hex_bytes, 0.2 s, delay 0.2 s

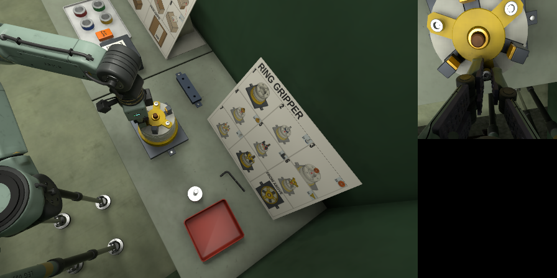R -136 631 289, 0 100 0, 33 0 -94, 9. Base. Camera 760, 10 93 35, 99 -11 0

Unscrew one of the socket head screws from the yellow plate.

80080080080280428AFFF800800800
